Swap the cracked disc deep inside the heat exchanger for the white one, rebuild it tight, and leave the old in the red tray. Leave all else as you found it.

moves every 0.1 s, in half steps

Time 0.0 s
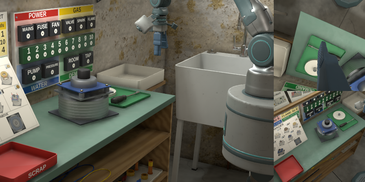C516 R532600777500600500464500407090e589489717

R502496496
R507492494
R515486491
R532474481
R550458472
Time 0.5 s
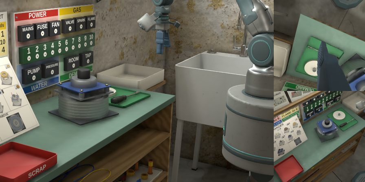C516 R536597775500600499464500407090e592487716

R571442464
R585432457
R585432457
R577438460
R558452469
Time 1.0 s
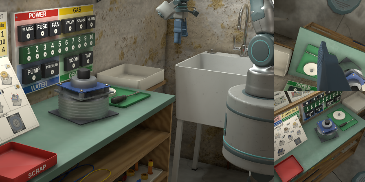C516 R555582766499600500464500407090e608475702

R538468479
R521484487
hold
hold
hold
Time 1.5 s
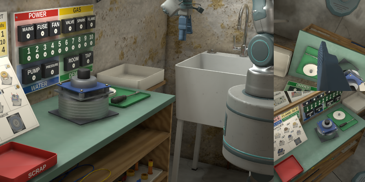C516 R559579764500600499464500407090e612473698

hold
hold
R502494496
R502494495
hold
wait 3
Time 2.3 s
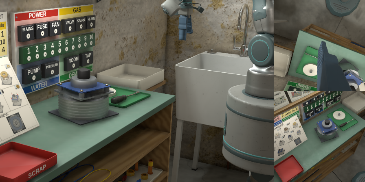C516 R559579764500600499464500407090e612473697

B504504500
B510511500
B518519500
B525526500
B532533501
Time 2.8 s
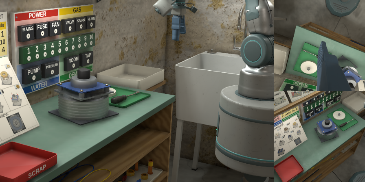C516 R549579759500600499464500407090e604473693

B537540501
B542545501
B546549500
B549551501
B551553501
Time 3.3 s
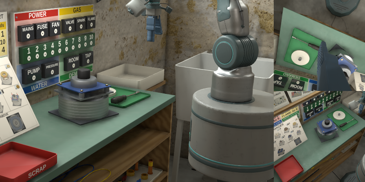C516 R519579745500600499464500407090e576473680

B551553501
B549552500
B547550500
B543546501
B539541501
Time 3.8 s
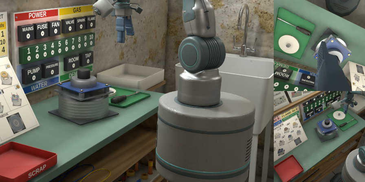C516 R488579729500600500464500407090e544473665

B533535501
B527529500
B520521500
B513513500
hold
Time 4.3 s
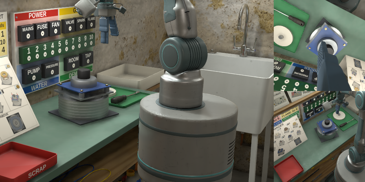C516 R473579722501600500464500407090e528473656

hold
hold
hold
hold
hold
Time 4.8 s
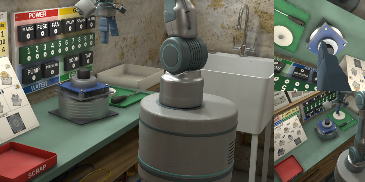C516 R473579723500600499464500407090e527473657

hold
hold
R502502496
R502516496e497520503
R501534498e497538503
R501550498e497550503
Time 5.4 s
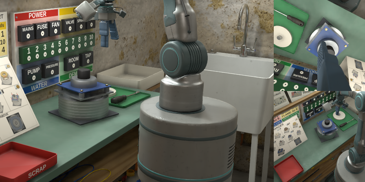C516 R473584723500600499464500407090e527476657

R501552498e496548505
R502548496e497546503
R502542496e497544501
R502536496e500544500
R501524498e501540498
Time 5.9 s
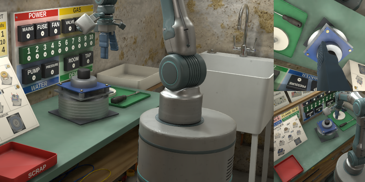C516 R474596723500600499464500407090e527488657

hold
hold
hold
hold
R502498496
hold
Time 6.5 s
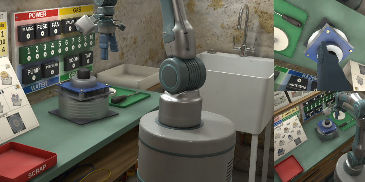C516 R473596723500600499464500407090e527491657

R499490488500502500500
R494484480500506500500
R484478458500514500500
R472478435502522501500
R461486410502530501500
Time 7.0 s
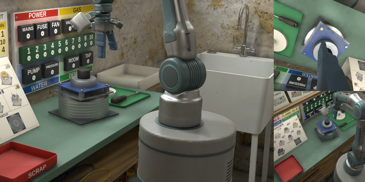C516 R470593716501600500456500410090e528489652

R456494397499536502500
R457502400499534502500
R463502411499530502500
R472502435499522502500
R484500458499514502500
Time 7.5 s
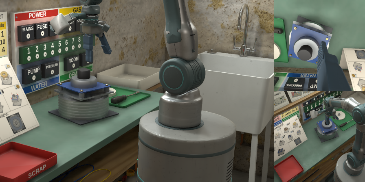C516 R460593693500600501434501425090e530487644

R493500482
R499500493
hold
hold
hold
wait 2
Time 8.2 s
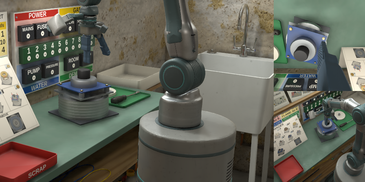C516 R459594691500600500432500427090e530487643

hold
R502498501
hold
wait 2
R501488498
R501476498
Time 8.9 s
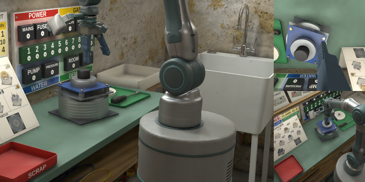C516 R459593691500600500432500427090e530487643

R501460498
R503450497
R503454499
R503468499
R501484498
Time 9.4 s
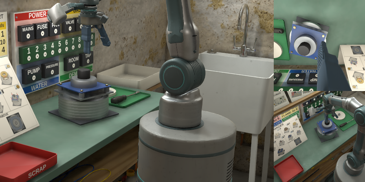C516 R459584691500600500432500427090e533487641

hold
hold
hold
R503504499
R503516499e497518503
R503532499e497536503
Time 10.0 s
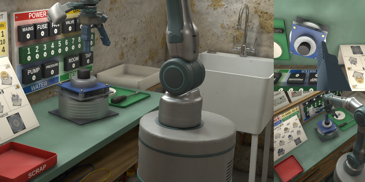C516 R459584691500600500432500427090e533487641

R501548498e497548503
R501554498e494548504
R501552498e494546504
R503542499e497544503
R503534499e500542500
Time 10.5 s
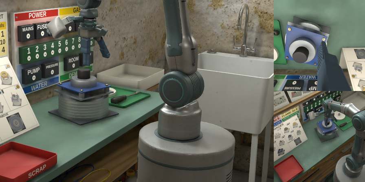C516 R459597691500600500432500427090e533499641

R503524499e501542498
hold
hold
hold
hold
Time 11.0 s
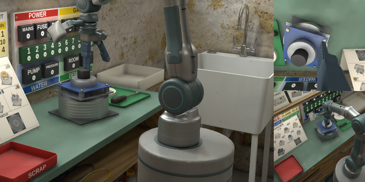C516 R459600691500600500432500427090e533504641

hold
R505498509500506500472
R510498522502516501500
R516498547505528504500
R523500567508540506500
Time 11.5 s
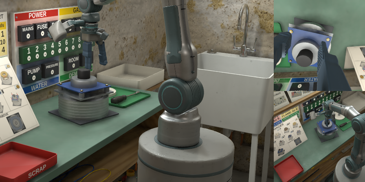C516 R461601696499600501425500434062e533504642

R529500592510554507500
R534500605513562506500
R537508613515566506500
R537518613515566505500
R536538606514562502500
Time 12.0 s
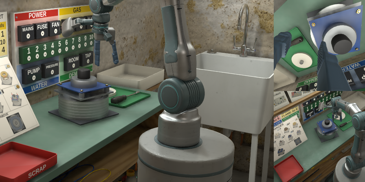C516 R469603722497599512402500481062e531506649

R532554600515558500500
R530570590516554498500
R529578583514550498500
R529582578512548497500
R528582576512546497500
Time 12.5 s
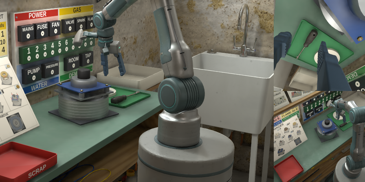C516 R476620745507598521404501528062e522512665

R525576566512540497500
R520564553511532496500
R514544537508522497500
R507526523505514498500
R505512509
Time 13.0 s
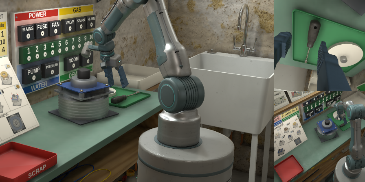C516 R481635758515596524414501552062e516519677

hold
hold
hold
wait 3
R500496496
hold
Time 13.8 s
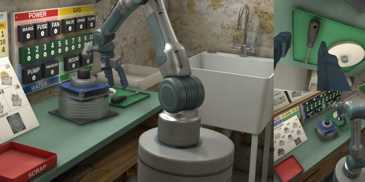C516 R481636758516596525415500552062e515520678

hold
hold
R503506499500502500488
R506520501
R510540502500500500500
